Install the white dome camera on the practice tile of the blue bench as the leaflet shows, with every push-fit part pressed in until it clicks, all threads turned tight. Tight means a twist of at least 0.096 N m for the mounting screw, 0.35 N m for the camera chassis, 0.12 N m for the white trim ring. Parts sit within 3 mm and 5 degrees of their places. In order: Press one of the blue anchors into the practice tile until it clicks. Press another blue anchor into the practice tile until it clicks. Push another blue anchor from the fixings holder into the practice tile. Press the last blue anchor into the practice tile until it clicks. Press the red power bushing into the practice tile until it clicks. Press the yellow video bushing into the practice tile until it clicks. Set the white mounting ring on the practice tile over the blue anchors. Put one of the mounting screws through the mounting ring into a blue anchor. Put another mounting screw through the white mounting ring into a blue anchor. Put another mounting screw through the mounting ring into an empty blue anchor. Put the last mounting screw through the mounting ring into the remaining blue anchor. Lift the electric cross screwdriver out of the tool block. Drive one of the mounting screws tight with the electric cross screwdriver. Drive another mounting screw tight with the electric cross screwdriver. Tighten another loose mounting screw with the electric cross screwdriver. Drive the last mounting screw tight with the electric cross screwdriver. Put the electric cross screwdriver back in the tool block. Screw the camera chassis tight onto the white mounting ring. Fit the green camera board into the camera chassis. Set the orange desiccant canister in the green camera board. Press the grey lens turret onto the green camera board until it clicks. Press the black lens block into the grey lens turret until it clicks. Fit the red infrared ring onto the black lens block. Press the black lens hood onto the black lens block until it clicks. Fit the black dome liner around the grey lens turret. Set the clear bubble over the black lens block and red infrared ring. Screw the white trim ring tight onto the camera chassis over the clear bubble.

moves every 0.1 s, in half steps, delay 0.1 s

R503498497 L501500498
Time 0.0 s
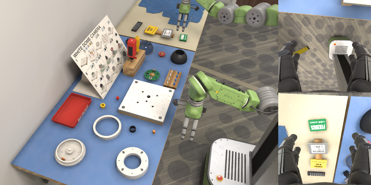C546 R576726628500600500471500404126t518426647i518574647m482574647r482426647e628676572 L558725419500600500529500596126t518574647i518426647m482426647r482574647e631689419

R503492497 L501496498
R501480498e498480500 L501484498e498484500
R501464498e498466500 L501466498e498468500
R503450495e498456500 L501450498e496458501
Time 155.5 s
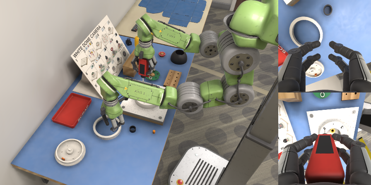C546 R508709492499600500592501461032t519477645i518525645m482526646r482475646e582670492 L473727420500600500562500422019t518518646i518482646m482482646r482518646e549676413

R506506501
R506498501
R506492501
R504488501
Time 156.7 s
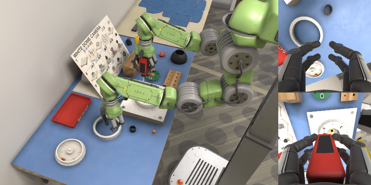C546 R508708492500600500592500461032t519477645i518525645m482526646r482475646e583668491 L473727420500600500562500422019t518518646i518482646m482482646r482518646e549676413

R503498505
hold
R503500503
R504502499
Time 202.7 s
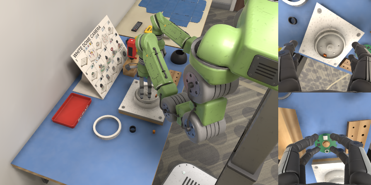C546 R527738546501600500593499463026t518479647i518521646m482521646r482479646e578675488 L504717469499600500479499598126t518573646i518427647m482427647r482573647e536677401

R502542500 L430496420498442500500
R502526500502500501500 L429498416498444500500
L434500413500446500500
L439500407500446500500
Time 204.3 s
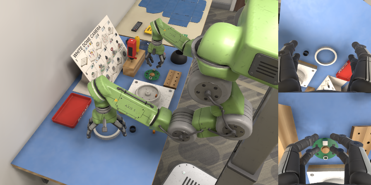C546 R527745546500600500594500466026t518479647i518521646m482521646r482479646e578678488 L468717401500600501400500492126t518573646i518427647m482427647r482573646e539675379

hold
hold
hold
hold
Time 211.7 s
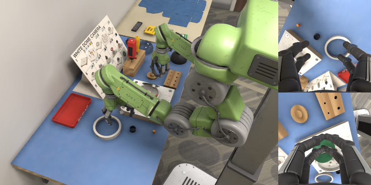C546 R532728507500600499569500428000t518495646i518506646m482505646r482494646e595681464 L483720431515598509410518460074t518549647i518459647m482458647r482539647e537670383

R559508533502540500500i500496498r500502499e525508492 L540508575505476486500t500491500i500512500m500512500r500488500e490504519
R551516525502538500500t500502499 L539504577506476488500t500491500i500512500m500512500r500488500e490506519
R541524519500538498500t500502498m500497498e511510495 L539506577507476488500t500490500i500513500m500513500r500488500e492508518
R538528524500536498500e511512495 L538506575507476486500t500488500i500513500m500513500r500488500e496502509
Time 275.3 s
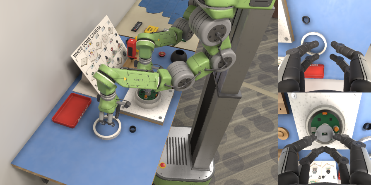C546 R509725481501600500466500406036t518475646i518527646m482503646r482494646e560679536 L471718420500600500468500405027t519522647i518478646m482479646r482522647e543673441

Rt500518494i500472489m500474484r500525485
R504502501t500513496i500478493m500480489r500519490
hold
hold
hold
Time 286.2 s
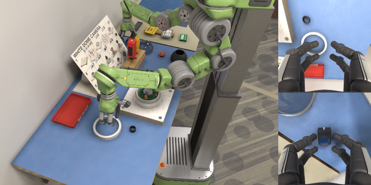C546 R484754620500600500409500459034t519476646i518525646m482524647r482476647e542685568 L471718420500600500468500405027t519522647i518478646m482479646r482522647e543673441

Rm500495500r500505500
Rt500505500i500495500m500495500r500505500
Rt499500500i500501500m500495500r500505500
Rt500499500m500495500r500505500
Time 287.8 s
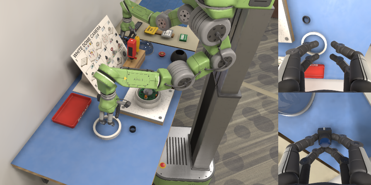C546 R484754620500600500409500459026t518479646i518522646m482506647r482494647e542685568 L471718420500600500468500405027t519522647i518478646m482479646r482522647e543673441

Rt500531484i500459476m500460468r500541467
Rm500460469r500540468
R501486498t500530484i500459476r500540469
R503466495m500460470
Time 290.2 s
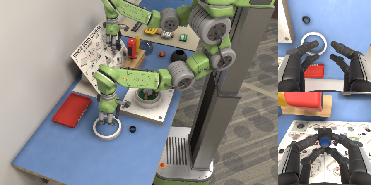C546 R466713541501600501474501403023t518482646i518521646m482505646r482496646e540671543 L471718420500600500468500405027t519522647i518478646m482479646r482522647e543673441

R531524404498494500500
R549518421498492500500
R557506444498490500500
R552496469498486500500
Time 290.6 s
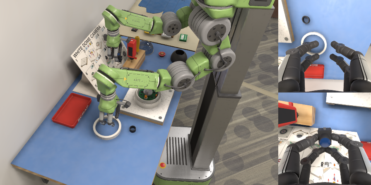C546 R473717522501600501480501402023t518482646i518521646m482505646r482496646e547675539 L471718419500600500468500405027t519522647i518478646m482479646r482522647e543674441

R536490487498488500500
R518494498
hold
hold
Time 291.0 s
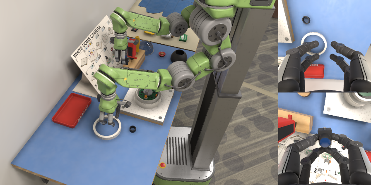C546 R479716519500600500486500401023t518482646i518521646m482505646r482496646e550674540 L471718420500600500468500405027t519522647i518478646m482479646r482522647e543674441

hold
hold
hold
R505498503i499458475
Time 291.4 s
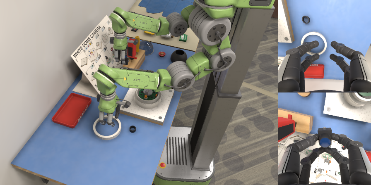C546 R479716519501600500486500401023t518482646i518521646m482505646r482496646e550674540 L471718420500600500468500405027t519522647i518478646m482479646r482522647e543674441

hold
Ri499458475
Ri499458475
Ri499458475
Ri499458475
Ri499458475 B497505497
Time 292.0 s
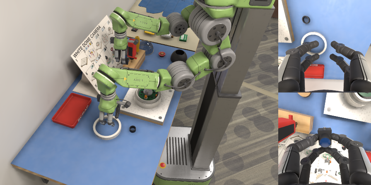C546 R479716519501600500486500401023t518482646i518521646m482505646r482496646e550674540 L471718420500600500468500405027t519522647i518478646m482479646r482522647e543674441

Ri499458475 B492515491
Ri499458475 B485526484
Ri499458475 B480536478
Ri498458475 B475544473
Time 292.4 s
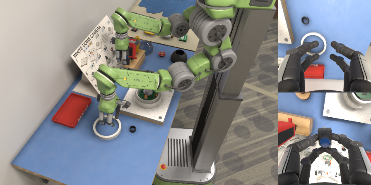C546 R483716517501600500483500402023t518482646i518521646m482505646r482496646e557674531 L472717417500600500465500406027t519522647i518478646m482479646r482522647e546674433

Ri498458475 B472551469
Ri498458475 B469556466
R500500500i498458475 B468559465
Ri498458475 B468560464
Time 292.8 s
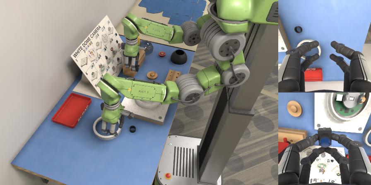C546 R497716502500600500474500403023t518482646i518521646m482505646r482496646e571674510 L476717404500600500457500410027t519522647i518478646m482479646r482522647e551674413

Ri498458475 B469559464
Ri498458475 B470555466
Ri498458475 B473549470
Ri498458475 B477542475
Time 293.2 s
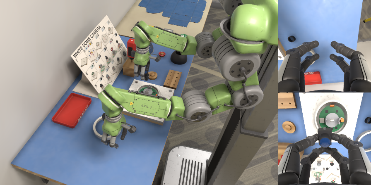C546 R508716486501600500464500407023t518482646i518521646m482505646r482496646e583674488 L478718390500600501448500415027t519522647i518478646m482479646r482522647e553674393

Ri498458475 B482533480
Ri498458475 B487523486
Ri498458475 B493512493
Ri498458475
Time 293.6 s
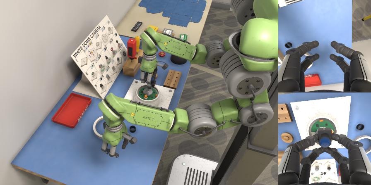C546 R514716476500600500459501409023t518482646i518521646m482505646r482496646e588674477 L479718382500600501443500418027t519522647i518478646m482479646r482522647e554673384

Ri498458475
Ri498458475
Ri498458475
Ri498458475
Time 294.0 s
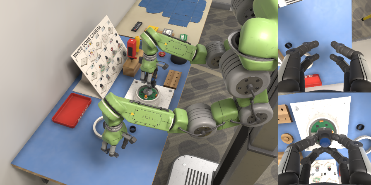C546 R514716478501600500459500409023t518482646i518521646m482505646r482496646e588674477 L479718384500600500443500418027t519522647i518478646m482479646r482522647e554674384

Ri498458475
Ri498458475
Ri498458475
Ri498458475
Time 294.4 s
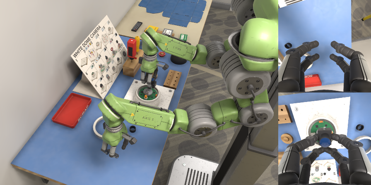C546 R514716476501600500459500409023t518482646i518521646m482505646r482496646e588674477 L479718383500600500443500418027t519522647i518478646m482479646r482522647e554674384

Ri498458475
R502500501500502500500i498458475
R504500501500514500500i498458475
R505500503500528500500i498458475
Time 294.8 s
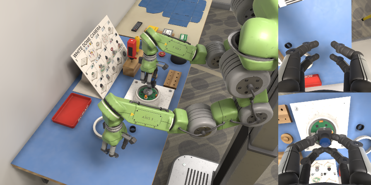C546 R514716477501600500458500409023t518482646i518521646m482505646r482496646e588675477 L479718383500600500443500418027t519522647i518478646m482479646r482522647e554674384

R503500505500542500500i498458475
R504502507500552500500i498458475e499506502
R504504509500560500500i498458475e502502501
R507504511500566500500i498458475
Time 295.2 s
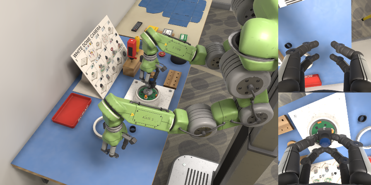C546 R514717478501600500432500427023t518482646i518521646m482505646r482496646e588676477 L479718383500600500443500418027t519522647i518478646m482479646r482522647e554673384

R507504511500568500500i497458475e502506501
R506502509500568500500i497458475e502506501
R504504507500568500500i497458475e502506501
R504504507500568500500i497458475e502504501
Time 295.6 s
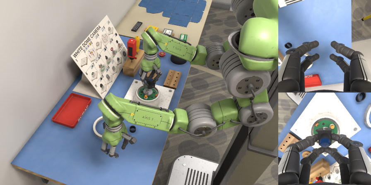C546 R515718480500600499404500473023t518482646i518521646m482505646r482496646e589677478 L479718383500600500443500418027t519522647i518478646m482479646r482522647e554674384

R504504507502566500500i497458475e504504501
R506502507502564500500i497458475e500508502 Le498498500
R503502505500560500500i497458475e504504501
R503504505500552502500i497458475
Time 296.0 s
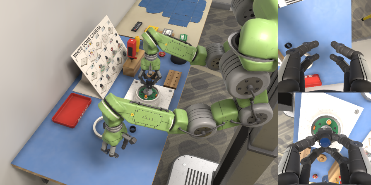C546 R515719481501600500401501514023t518482646i518521646m482505646r482496646e589678478 L479718383500600500443500418027t519522647i518478646m482479646r482522647e554673384

R504512507500532500500i497458475
R506518509500514500500i497458475
R504514507i497458475
R503508503500502502500t501528486i497458475
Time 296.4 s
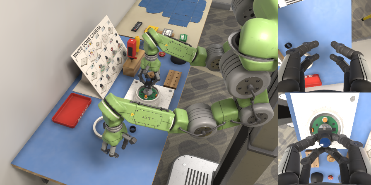C546 R516722483500600500406500534023t518482646i518521646m482505646r482496646e590680478 L479718383500600500443500418027t519522647i518478646m482479646r482522647e554673384

R502504501i497458475
R502502501i497458475
R502500501i497458475
Ri497458475
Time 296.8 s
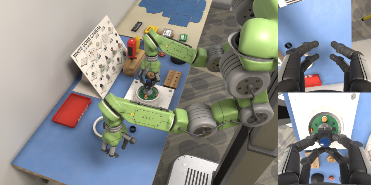C546 R516722483500600500406500535023t520482646i518521646m482505646r482496646e590681478 L479718383500600500443500418027t519522647i518478646m482479646r482522647e554673384

Rt499528486i497458475
Ri497458475
R502500500i497458475
R502504501i497458475
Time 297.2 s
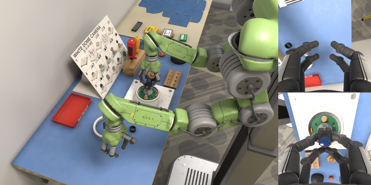C546 R516723483500600500406500535023t519482646i518521646m482505646r482496646e590681478 L479718383500600500443500418027t519522647i518478646m482479646r482522647e554673384

R503510503500496502500i497458475
R503514503i497458475
R502514501501496504500i497458475
R502516500i497458475
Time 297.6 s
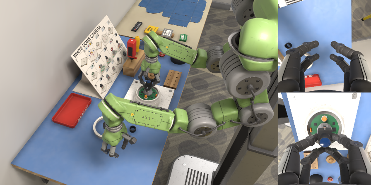C546 R516725484498600500405498533023t519482646i518521646m482505646r482496646e591683478 L479718383500600500443500418027t519522647i518478646m482479646r482522647e554673384

R504518499i497458475
R504520501i497458475
R502516501i497458475
R502514501i497458475
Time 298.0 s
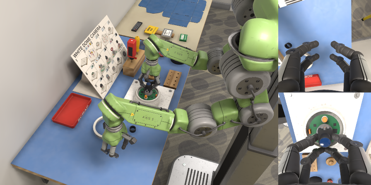C546 R516729484498600500405498532023t519482646i518521646m482505646r482496646e592685478 L479718383500600500443500418027t519522647i518478646m482479646r482522647e554673384

R502512501i497458475
R502510501i497458475
R502510501i497458475
R502512501i497458475
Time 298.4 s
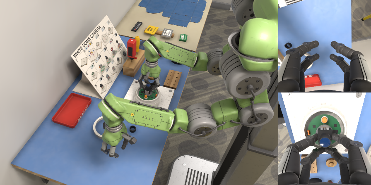C546 R516731484498600500405498532023t519481646i518520646m482505646r482496646e592686478 L479718383500600500443500418027t519522647i518478646m482479646r482522647e554673384

R502516501i497458475
R502518501i497458475
R502522501i497459476
R502522501t500529485i500459477
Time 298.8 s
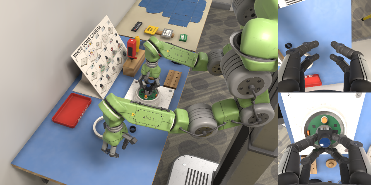C546 R516732484497600500405497532023t519481645i518520645m482505646r482496646e592686478 L479717383500600500443500418027t519522647i518478646m482479646r482522647e554673384

R504522501
hold
hold
R502516501
R502510501
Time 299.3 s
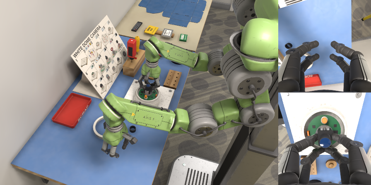C546 R516732484497600499405497532023t519482645i518520645m482505646r482496646e592686478 L480717383500600500443500418027t519522647i518478646m482479646r482522647e554673384

R502504501
R502500501
R502498501
R502496501
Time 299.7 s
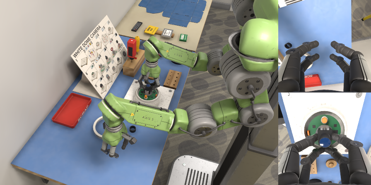C546 R516731484498600500405498532023t519481645i518520645m482505646r482496646e592686478 L479718383500600500443500418027t519522647i518478646m482479646r482522647e554673384

hold
R502496501
hold
hold
R502498501t499521491i500469486m500470481r500530481
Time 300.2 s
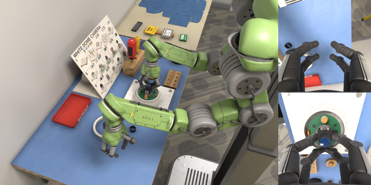C546 R516731484498600501405498532025t519480646i518521646m482506646r482495647e592686478 L479718383500600500443500418027t519522647i518478646m482479646r482522647e554673384

Rt500506498i500490497m500490496r500510496
Rt500499500i500501500m500501500r500499500
R502498501t500499500i500501500
R502496501t500499499i500501499m500501499r500499499
R504492501t500499499i500502499m500501499r500499499
R504476499t500494500i500506500m500508500r500493500
R502458501t500486501i500514501m500519501r500481500
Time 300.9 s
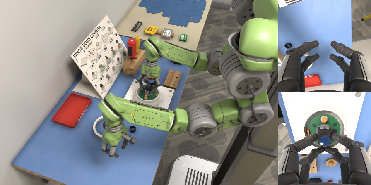C546 R516729484498600500405498532031t519477645i518525646m482509646r482492646e592685478 L479718383500600500443500418027t519522647i518478646m482479646r482522647e554673384

R502438510t500482502i500518501m500526501r500473501
R507432523i500513500m500523500r500476500
R514452550500492498500t499494500i500506500m500515500
R520480576500482498500t499500500i500499500
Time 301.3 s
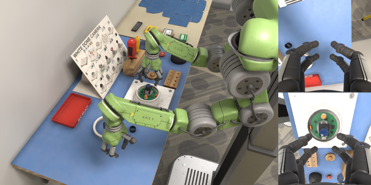C546 R517718487497600500405497532063t519460647i518540647m482532647r482467647e591679479 L479718383500600500443500418027t519522647i518478646m482479646r482522647e554673384

R522504593500474498500t500503500i500497500e504486516
R524516601500470500500t500503500e506488517 Le500500500
R526522605502470500500
R526526605502472500500
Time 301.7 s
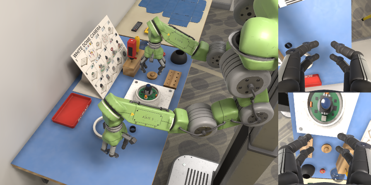C546 R522719509498600499401498511059t518463647i518538646m482537647r482463646e592676483 L479718383500600500443500418027t519522647i518478646m482479646r482522647e554673384

R526526605502472500500
R526526605502472500500
R525524607502474500500
R525526607502474500500
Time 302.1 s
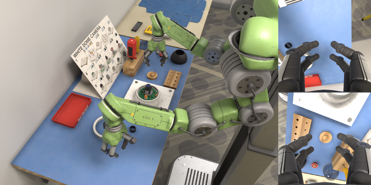C546 R526724528499600499400499493058t518463647i518538646m482537647r482463646e590677489 L479718383500600500443500418027t519522647i518478646m482479646r482522647e554673384

R525526607502474500500
R525526605502472501500
R525524605502472501500
R526524605504472499500
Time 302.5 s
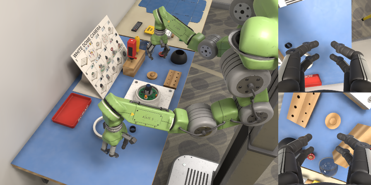C546 R531730551499600498403499474058t518463647i518538646m482537647r482463646e585676499 L479718383500600500443500418027t519522647i518478646m482479646r482522647e554673384

R526526605504472499500
R524526601502470501500
R521524590502468501500
R518526578504470499500
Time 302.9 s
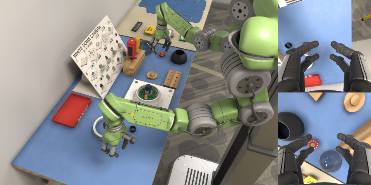C546 R536736572500600498411499454058t518463647i518538646m482537647r482463646e582673512 L479718383500600500443500418027t519522647i518478646m482479646r482522647e554673384

R516534568504480499500
R512540561
R510544543
R505540521
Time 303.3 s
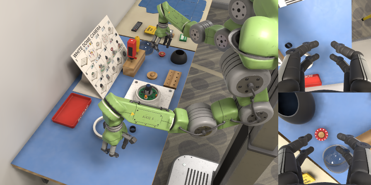C546 R539743586501600499417500444058t518463647i518538646m482537647r482463646e579671522 L479718383500600500443500418027t519522647i518478646m482479646r482522647e554673384

R501524506
R500508498
hold
hold
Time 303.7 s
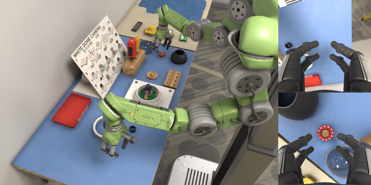C546 R540748588501600499417500444058t518463647i518538646m482537647r482463646e579672523 L479718383500600500443500418027t519522647i518478646m482479646r482522647e554673384

R500496498
hold
R500498498
R497498497
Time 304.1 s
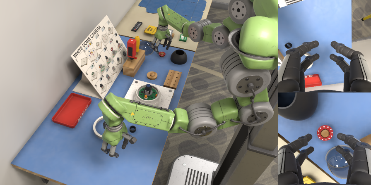C546 R539748588500600500417500444058t518463647i518538646m482537647r482463646e579672523 L479718383500600500443500418027t519522647i518478646m482479646r482522647e554673384

hold
hold
hold
R504512499
R504528499500500502500
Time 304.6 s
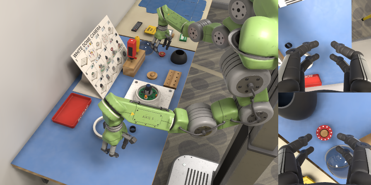C546 R539748588500600500417500444058t518463647i518538646m482537647r482463646e579672523 L479718383500600500443500418027t519522647i518478646m482479646r482522647e554673384

R504534499
R501528498
R501514498
hold
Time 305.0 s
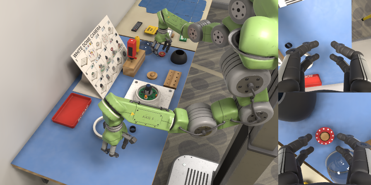C546 R539755588500600500417500444058t518463647i518538646m482537647r482463646e578674523 L479718383500600500443500418027t519522647i518478646m482479646r482522647e554673384

R501498498
hold
Rt500503500i500497500m500497500r500503500
Rt500505500i500495500m500495500r500505500
Rt500505500
